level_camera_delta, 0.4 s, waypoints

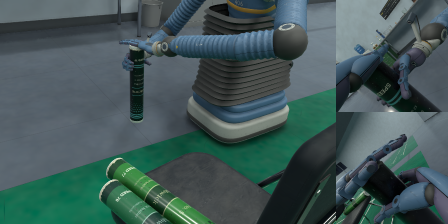R -87 583 1437, 38 -1 -92, -92 0 -38, 65, tips 12 4 145, 21 84 143, 5 84 143, -11 87 139. L -93 590 1449, -38 87 31, 67 49 -56, 32, tips 62 -120 83, 27 -161 111, 4 -172 117, -19 -164 111. Camera 1080, 3 50 86, 100 -7 0

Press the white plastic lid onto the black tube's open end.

R500498500500500501485t504529501i500475495m501490498r501494499 L498501502501500499501t500500500i500500500m500500500r499504505
